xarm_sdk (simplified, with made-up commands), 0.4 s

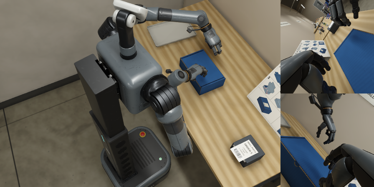R 448 -32 947, 40 -5 -92, 91 13 39, 32, tips 17 22 124, 26 70 124, 6 71 124, -15 71 121. L 645 52 956, 30 -18 -94, 16 98 -14, 42, tips 17 -17 124, 26 -76 124, 6 -76 124, -13 -40 67. Base. Camera -283 -660 2219, 27 47 -84, 83 -55 -5
right.set_servo_cartesian([447.8, -32.4, 946.5, 156.9, 5.3, 95.6])
right.set_gripper_position(281)
right.move_thumb(17.0, 22.3, 123.5)
right.move_index(25.7, 70.3, 124.5)
right.move_middle(5.6, 70.6, 124.4)
right.move_ring(-14.7, 70.7, 121.1)
left.set_servo_cartesian([645.5, 52.2, 955.7, -171.8, 18.5, 173.4])
left.set_gripper_position(374)
left.move_thumb(17.2, -16.9, 123.6)
left.move_index(26.2, -75.8, 124.2)
left.move_middle(5.6, -75.6, 124.3)
left.move_ring(-13.1, -40.2, 66.5)
base.move(0.0, 0.0, 0.0)

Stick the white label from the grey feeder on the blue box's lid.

right.set_servo_cartesian([410.9, -123.3, 940.3, 141.8, 8.4, 84.4])
right.set_gripper_position(208)
right.move_thumb(17.0, 24.0, 123.5)
right.move_index(25.6, 70.8, 124.5)
right.move_middle(5.6, 69.3, 124.4)
right.move_ring(-15.1, 70.0, 120.5)
left.set_servo_cartesian([613.1, 56.0, 963.6, -182.8, 7.7, 173.3])
left.set_gripper_position(331)
left.move_thumb(17.2, -18.6, 124.2)
left.move_index(26.1, -75.2, 125.2)
left.move_middle(5.6, -75.5, 124.8)
left.move_ring(-13.1, -40.2, 67.2)
